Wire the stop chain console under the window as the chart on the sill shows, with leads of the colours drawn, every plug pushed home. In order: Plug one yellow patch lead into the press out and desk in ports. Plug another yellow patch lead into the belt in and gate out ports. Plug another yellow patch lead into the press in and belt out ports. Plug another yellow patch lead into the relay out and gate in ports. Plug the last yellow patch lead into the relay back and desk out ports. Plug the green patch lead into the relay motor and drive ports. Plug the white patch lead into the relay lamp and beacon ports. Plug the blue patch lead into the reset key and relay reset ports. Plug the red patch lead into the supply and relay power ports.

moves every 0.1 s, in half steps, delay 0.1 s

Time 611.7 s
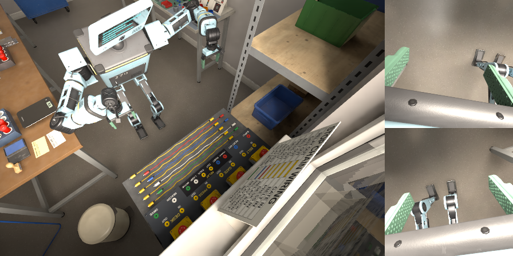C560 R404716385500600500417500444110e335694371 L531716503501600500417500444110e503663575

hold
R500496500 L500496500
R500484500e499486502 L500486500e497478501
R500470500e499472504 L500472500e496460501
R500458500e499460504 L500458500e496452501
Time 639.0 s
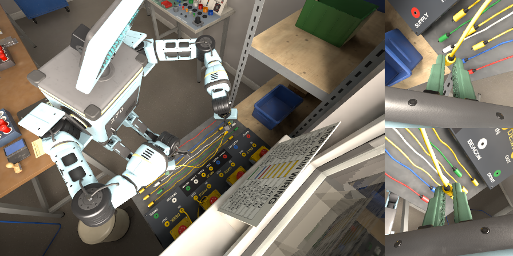C560 R471710311487596475524479405012e431638267 L553711380535593513407532518013e516644446

R588494502504514470500 L555492468468478502500
R590494502506514468500e515502513 L555490468468478502500
R589494504506514468500e513498513 L555492468470478503500
R589494504506514468500 L555494468470478503500
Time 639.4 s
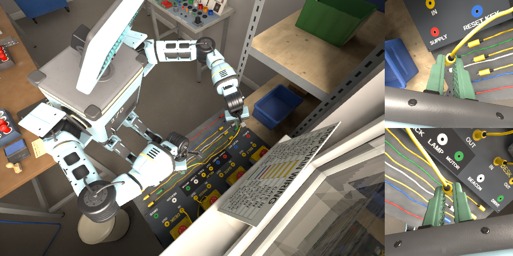C560 R490709312506598479508479403012e434639270 L565709373532595496405532494013e516646445

R590494502506514470500 L557494468468478500500
R590494502506516470500 L557496468468478500500
R589494504506516470500 L555500468468478502500
R589496504504514470500 L553504467468478502500
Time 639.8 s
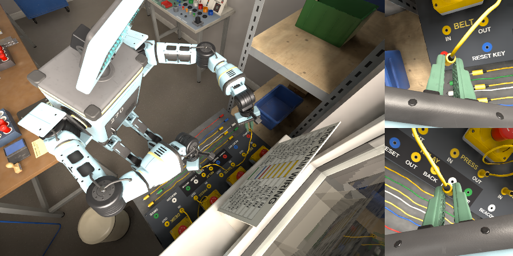C560 R510707313525595481493483402012e438641274 L577707367532592480408526472013e516650441

R587502504504514470500e523514527 L552516469468476502500
R587510504506514468500e524518529 L545530473468476502500
R576530506506514468500 L527546484468478502500
R559554507506514468500 L511560493468478500500
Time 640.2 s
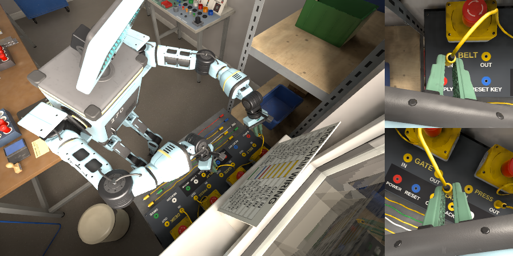C560 R529707313543588481479489403012e443644280 L588711360535587464414515451013e516656435

R535576508504514470500 L503568499470478501500e495544528
R515586507504512474500 L498566499474482502500e492540523
R503586505503506484500 L495560503482490503500e492536510
R496572505 L497550503
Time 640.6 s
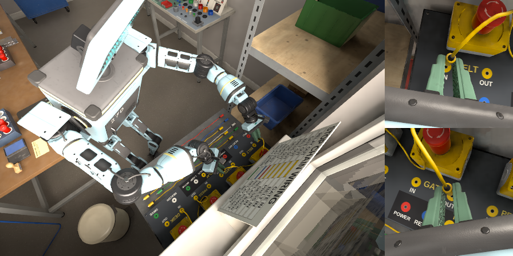C560 R538721314559578479467499405012e445656283 L590724359541578452423502437013e514666439

R496542505 L499528502
hold
hold
hold
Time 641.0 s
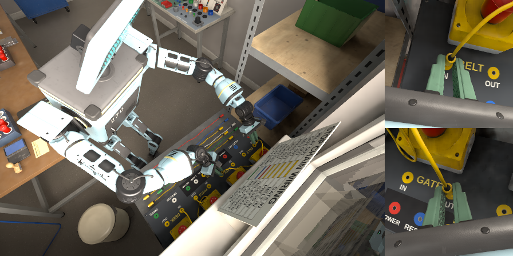C560 R538731315561576479467500406012e445663285 L590731360541576450423499436013e513670439

R500506500 L501506498
R501510498 L503510497
R501514498 L503514499
R501514498 L500516500
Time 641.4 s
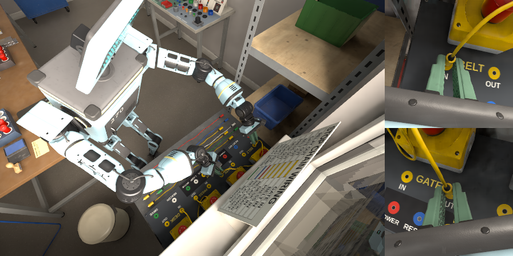C560 R538732315561577479467500406012e445663285 L590732359541577450423499436013e513670438

R500518500 L500520500
R500522500 L500520500
R498526499 L502524501
R498530499e504510508 L501530503
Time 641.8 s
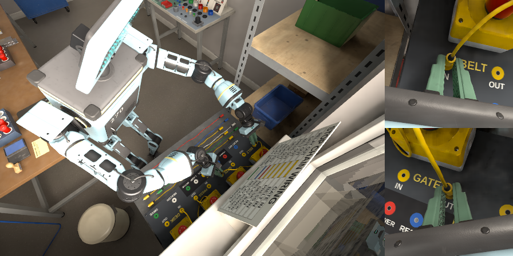C560 R538735315561576479467500406012e445665286 L590735359541576450423499436013e512672436

R498528499 L499530502
L499522502
R498508499 L500510500
R498500499 L502500501
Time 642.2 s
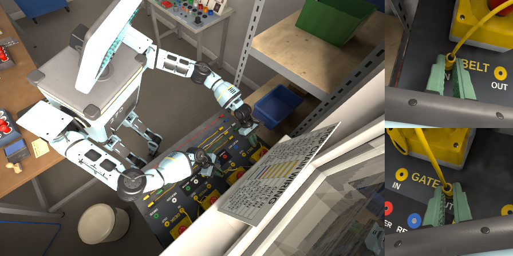C560 R538736315562575478467500406012e445666286 L590736359542575449423499436013e512674436

R500496500 L502498501
hold
hold
R498496499500502500514 L500498500501498498514
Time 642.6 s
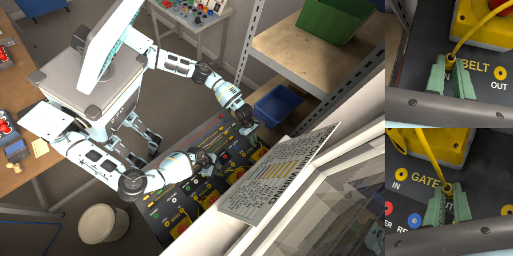C560 R538736315561577479467500406012e446666286 L590736359541576450423499436013e512673436

R498496499500502500511 L500498500501498498511
hold
hold
R495492503499498502500 L497494503502502501500
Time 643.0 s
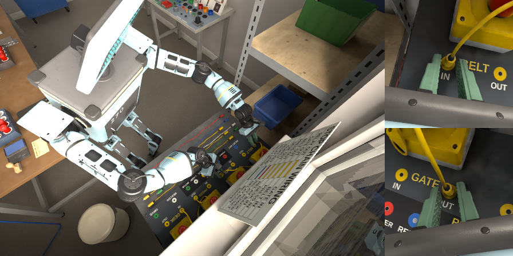C560 R538736315561577478466500406023e445665286 L590736359542576451424500435024e512673436

R483472507498496506500 L492482510506506500500
R472454509496494511500 L488470517515510499500
R465446510495490522500 L485464520523516499500
R459448510495486528500e500442487 L483464520528520499500
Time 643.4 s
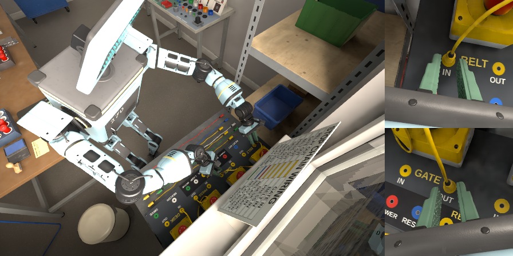C560 R534730316558579479469497405023e445661284 L589732361540579453421504438024e513670439

R451454507494486530500 L482464522530522497500
R442462502494486530496 L479466520530522497496
R437472498496486530500 L476468522530522497500
R433484492494486530500 L472472522532522498500e507460504
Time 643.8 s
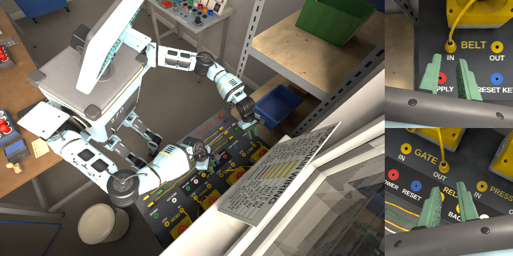C560 R524720318543588481480488403019e444650280 L584724366535587465413517454023e515662441

R430494487494486530500 L468478521530520497500
R431500485494486532500e485480482 L464482520530520497500
R431502485494486532500e486482485 L460488518532522498500
R431504485494484530500e486486485 L458494518532522498500
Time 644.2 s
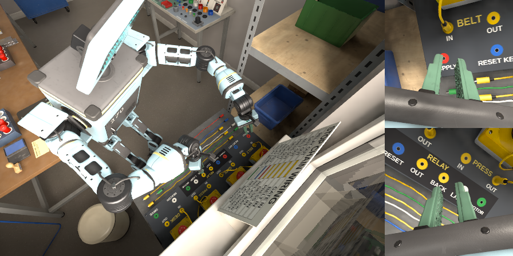C560 R510718316525595481494482402019e441646276 L577719370533592481408528473020e516655443

R429506485494486530500 L457500515530522499500
R431504485494486530500 L458502513530522499500
R431502485494486530500 L458502513530520497500
R431502485494486530500 L457504515530520497500
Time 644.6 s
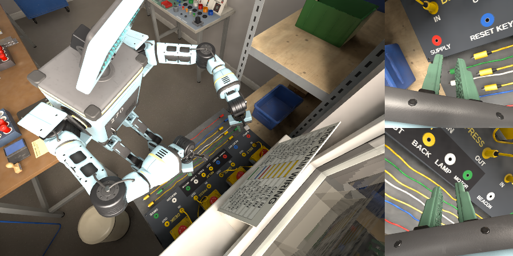C560 R495719313506597479510478403019e438644273 L568718374533594497406533496020e516651443

R431504485494486530500 L456504513530522497500
R431504485494486530500 L456504513532522498500
R431504485494486530500e495494496 L458504513532522498500
R433502486494486530500 L458506513530520497500
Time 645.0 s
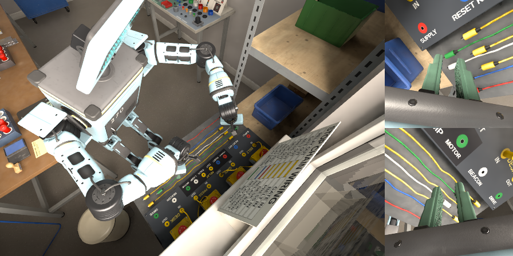C560 R480719310488596474525478406019e435643270 L559719377536593513407533518020e516649440

R433502486494486530500 L458508513530522497500
R430506487494486530500 L460514514530522497500e499494477
R430506487494486530500 L462516513530520497500e498494474
R435512487495486528500 L462522513530520497500
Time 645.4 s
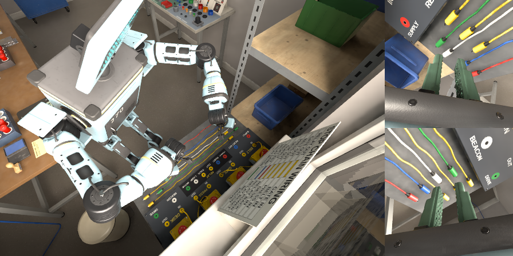C560 R465720307471590468539481410019e434643269 L550721380541587527413529540020e516647436

R437520487494486530500 L466528512530522497500
R441530489494486530500 L471534511530522497500
R446540492495486528500 L476536509530520497500
R451550494494486530500e517538518 L480540508532520498500
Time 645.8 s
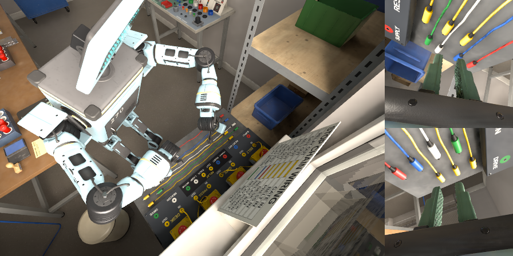C560 R451724304456581461552488415019e434647269 L543727382548579539422519559020e515649429

R458554494494486530500e523540527 L483540507530522497500
R466550495494486525500 L485538506526520498500
R473542497496488520500 L488532504522516497500
R482528498497492514500 L493520502515510499500
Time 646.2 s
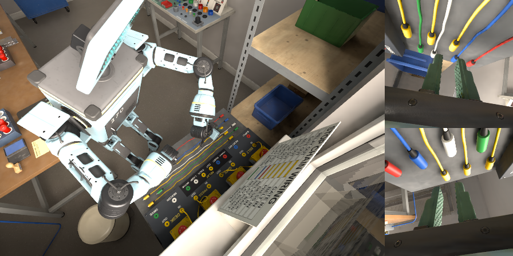C560 R442735303445568453562496422019e438655274 L539735384556568547432506573020e513655421

R492514499 L496508501506504500500
L499502502
hold
hold
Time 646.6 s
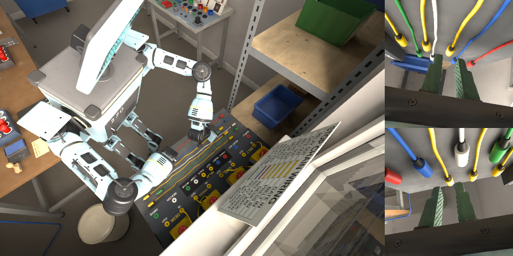C560 R439739302442564450565499424019e439659276 L538738384559564549436501576020e512657418

R487508487500502500500 L513510511502500501500
R472516476502504501500 L527518521
R466522474 L532524525
R472522478 L528522522
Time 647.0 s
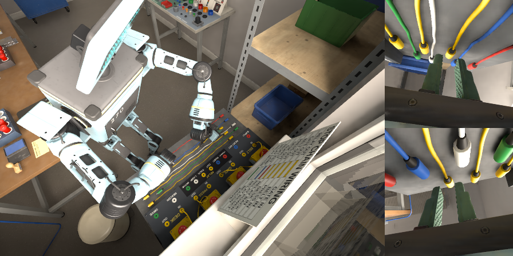C560 R436741299441565451564500423019e437660274 L542741387559564550435500576020e512658419

R482520484 L518522516
R491516491 L509518509
R495512496 L505510504
hold
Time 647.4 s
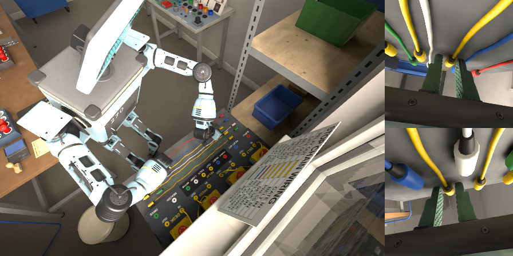C560 R432745296441565451564500423019e434662271 L545745390559564550435500576020e513661422

R498504499
R498504499500500500480 L500500500500500500480
hold
hold
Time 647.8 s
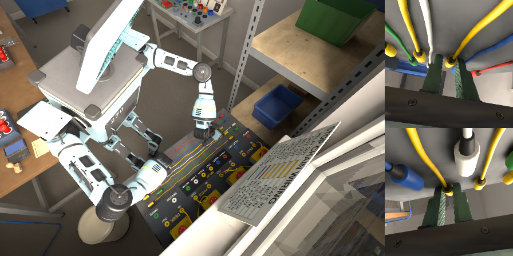C560 R432745296441564451564500423013e434662271 L545745390559564550436500576014e513661422

hold
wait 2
R508486501503504492500 L500486494492496504500
R520468504504508482500 L497470489484490505500
R531446508504512474500 L497452482475484504500
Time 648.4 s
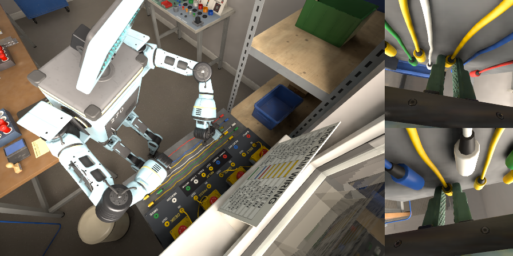C560 R433744296442566452563499422012e434661270 L545744390558565549435501576013e513660423

R536436512505514472500e481440475 L496446482470480507500
R540430511506516470500e478436476 L498442480468480506500
R542432512506516468500 L501442479468480506500
R546436509506516468500 L501444477468480508500
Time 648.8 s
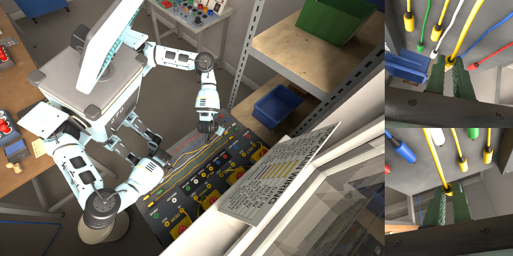C560 R440731298453578460554490416012e429649265 L545733386549577541425513565013e515652430

R550440508506516470500 L503444473468480508500
R559444507506516470500 L508448471468480506500
R564452504506516468500 L513452466468480506500
R571462503506516468500 L521456463468480508500
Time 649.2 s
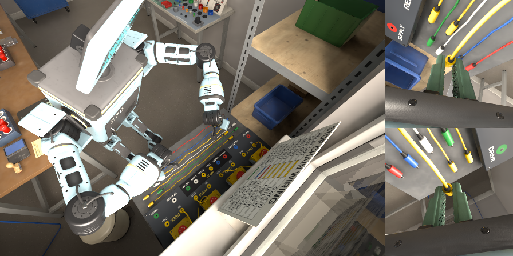C560 R451718300468589468541483410012e424641262 L545721380539588528416522549013e516647437

R573470501504516468500e497478501 L526460460468480508500
R578478501504516468500 L529466457468480506500
R578484499506516468500 L532474456468480506500
R579488497506516468500 L535480453468480506500e499502491
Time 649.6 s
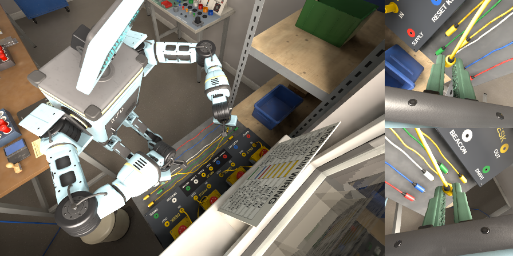C560 R467711301487596475524478405012e423636261 L550712372531594511408527529013e516646439

R579492497506516468500 L539486452466480506500e499504491
R581492497506514468500 L539488452466480506500
R581494497506514468500 L540492456468480506500
R581492497504516468500 L540492454468480506500
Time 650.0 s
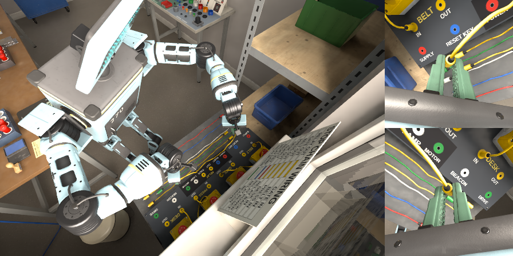C560 R484709300506598480508479402012e424637262 L558708362526596492404526508013e516647437

R579492497504516468500e514508509 L541494453468480506500
R581494497506516468500e514508509 L541496453466480506500
R581496497506514468500e517510512 L540502454466480506500
R581500497504514468500 L537516458466480506500
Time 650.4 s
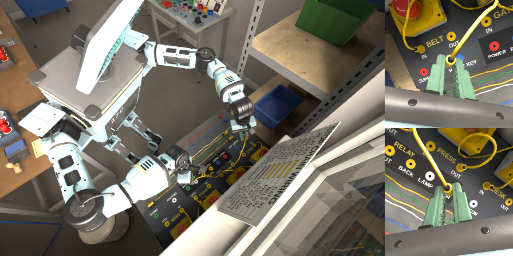C560 R502707299527595482492483402012e427639264 L567707352523593473403521488013e516652433

R577510498505516466500 L532530462468482506500
R563534500507516466500 L518548477468480506500
R546554503507514466500 L506556489466480506500
R526572504504514468500e501558503 L498564499466480506500
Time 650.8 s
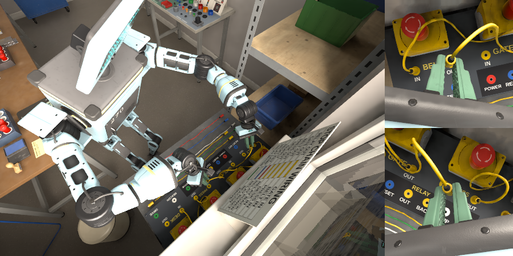C560 R518710299546587481477491403012e431645266 L574713344524586455405511470013e514659430

R508578507506514470500e496562501 L497564503471482505500e492548535
R497578508504510480500e497560503 L497560503482488504500e492538518
R494568504e499548508 L496550501e493528502
R497540501e502526507 L497530501498500499500e494516498
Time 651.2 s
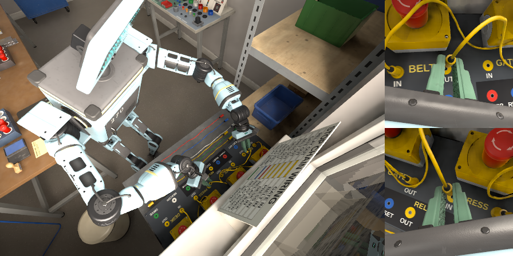C560 R521726300560577479467500406012e431657267 L574726344527577442410500457013e513670436

R499514502 L499512502
hold
hold
hold
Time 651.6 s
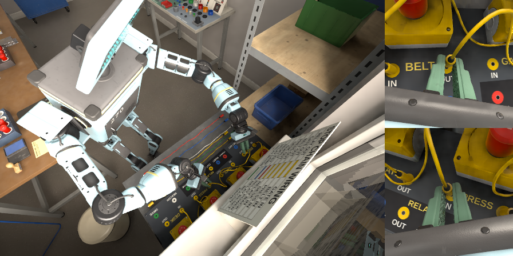C560 R521731300561576479467500406012e431661268 L573730344528576441410500457013e512672436

R498508499 L497508501
R498514499 L497516503
R497516501 L497520503
R499514502 L500516500
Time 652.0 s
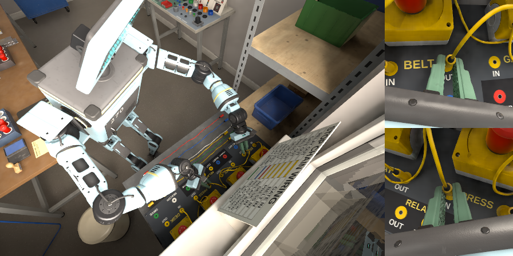C560 R521733300561577479467500406012e431662268 L573732345528576441410500457013e512673436

R500518500 L500518500
R500522500 L500520500
R498526499 L499524502
R498530499 L499530502
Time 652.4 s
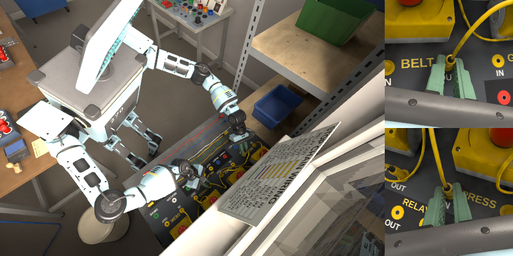C560 R521735300562576478467500406012e431664269 L573735345528576441410500457013e511675435

R498528499 L499528502
R498518499 L499522502
R498508499 L500506500
R499498497e503488499 L502498501
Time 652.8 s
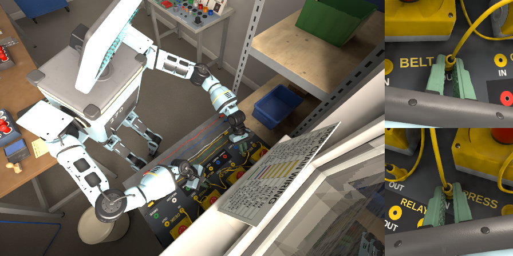C560 R521737300562575478467500406012e431665269 L573737345528575440410500457013e511676435

R499496497 L502496501
hold
hold
R500500500500500500500 L500494500
hold
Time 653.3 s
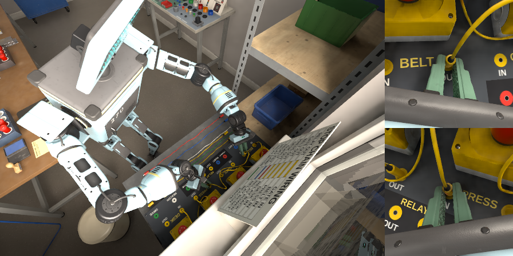C560 R521737300561577479467500406012e431664269 L573737345527576441410499457013e511675435

hold
hold
R498500499500500500514 L500494500500500500514
R498500499500500500511 L500494500500500500511
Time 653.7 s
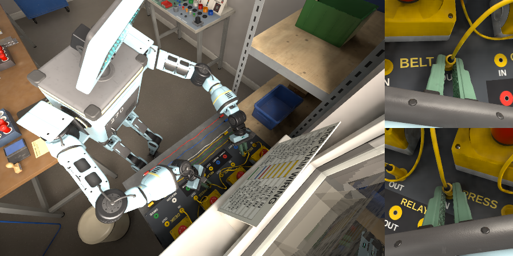C560 R521737300561577479467500406012e431664269 L573737344527577442410500457014e511675435

L499502502500500500500
R499502502
R497494503499500502500 L499500504503502499500
R486476504498496506500 L494488511507504498500
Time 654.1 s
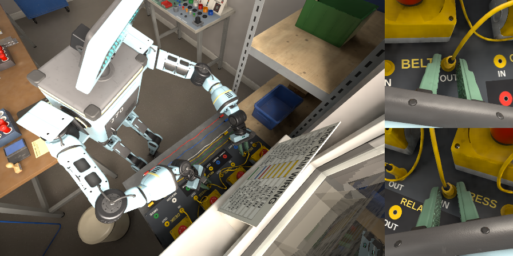C560 R521737300561577479467500406023e431664269 L573736345527576442410500457024e511675435

R477460505496492513500 L492476516513508498500
R470452507495490522500 L492468518523514495500
R467452510495486528500 L492468518528518492500
R464454507494484532500 L491466520532520494500
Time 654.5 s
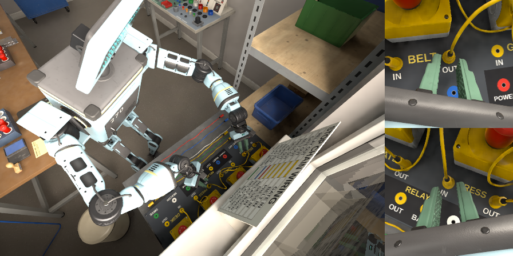C560 R515728302553583480473494404023e430657267 L571730348526582450407508465024e513671436

R458460505494484532496e504446499 L490468524532518494496
R453466503494486532500 L488470523532518494500
R448474499494486532500 L485472525532520494500
R444482496496484532500 L482472523532520494500
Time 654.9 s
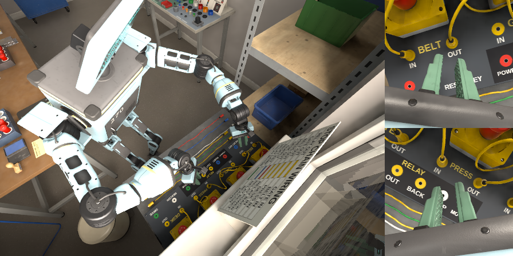C560 R506720303535592481487485402019e431647266 L569724353524591466404519481020e515663436

R441490493496484532500 L481478525532520494500
R440498491494484532500 L477484526532520494500
R441502489494484532500 L474488527532518494500e503470492
R441504489494486532500 L472492527532518494500e503472492
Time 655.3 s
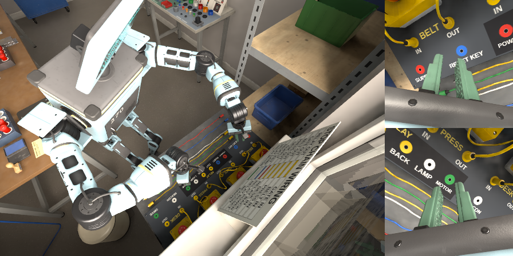C560 R493718302515597481503480402019e429642265 L564719358526595485403526501020e515657435

R442504489494486532500 L472494527532520494500e503478492
R441506489494484532500 L470502526532520494500e501486492
R442502489494484532500 L471502524532518494500e499486491
R442502489494486532500 L469506523532518494500e499488485
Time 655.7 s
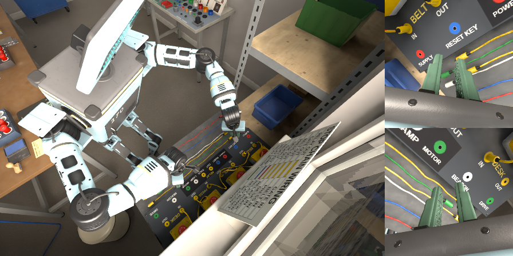C560 R481719299495597477519478404019e428641264 L558719364530595503407528521020e516652434

R442504489494486532500 L470512526532520494500
R442502489494484530500e503496503 L473512525532520494500
R440508491494484532500e505498504 L473518523532518494500
R442510491494484532500e508502507 L475520519532518494500
